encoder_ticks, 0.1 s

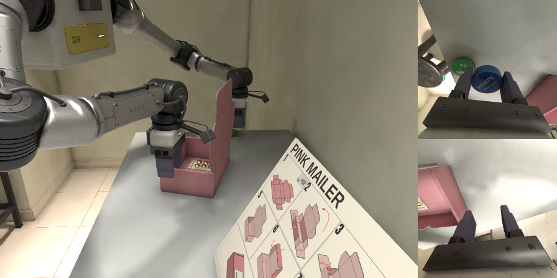R joints 52 49 -79 123 59 -87 72, 381 -199 136, 0 0 -100, 0 -100 0, 50. L joints 37 48 -55 97 56 -85 42, 481 313 78, 1 0 -100, 4 -100 0, 54. Torso joints 423. Base. Camera 616 -825 483, -20 90 -38, 98 22 0
2637,2608,1147,3443,2721,1054,2866,50,2464,2598,1421,3150,2689,1083,2523,54,423,0,0,2048

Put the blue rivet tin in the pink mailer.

2637,2608,1147,3442,2721,1053,2866,50,2439,2601,1414,3276,2672,1038,2617,49,423,0,0,2048
